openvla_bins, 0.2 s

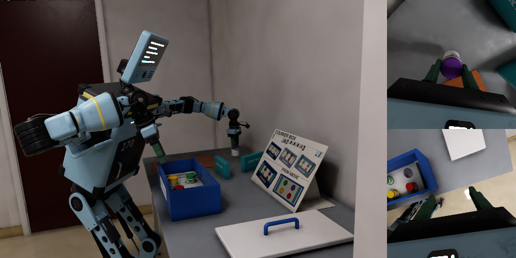R -109 95 1033, 40 89 22, 14 18 -97, 81. L 268 112 1919, 7 98 19, -52 20 -83, 47. Base. Camera 591, -6 -98 -19

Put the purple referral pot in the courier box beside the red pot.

128 128 128 128 128 128 187 114 112 96 127 128 129 88 128 128 128
